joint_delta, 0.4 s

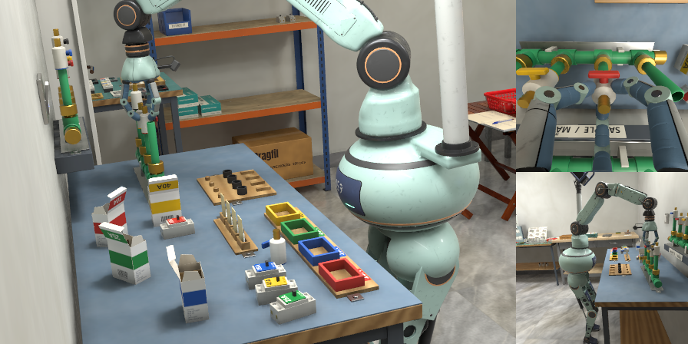R joints 28 37 76 2 63 -90, 522 -282 205, 0 -1 -100, 48 88 -1, 23, tips 0 -17 146, 18 11 145, -18 11 146. Torso joints 319. Base. Camera 672 1447 574, -23 -92 -30, -96 27 -8

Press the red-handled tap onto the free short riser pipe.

R500507504500489500485t500522488i471483480m530483480 B500500500
